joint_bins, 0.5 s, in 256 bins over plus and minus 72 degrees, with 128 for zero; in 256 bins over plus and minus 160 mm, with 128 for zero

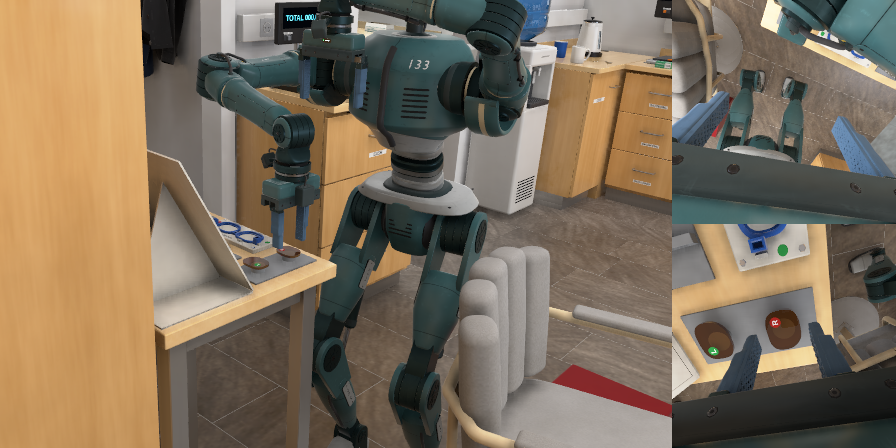R joints 91 15 -99 86 -89 81 -9, 468 -15 48, 0 -1 -100, -99 16 0, 52. L joints 121 14 -86 96 -58 97 -95, 352 -10 304, 0 0 -100, 0 -100 0, 110. Torso joints 388. Base. Camera 1508 705 564, -80 -48 -36, -53 85 5

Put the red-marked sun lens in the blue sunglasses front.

125 127 126 127 126 125 128 120 128 128 128 128 128 128 128 255 128 128 128 128
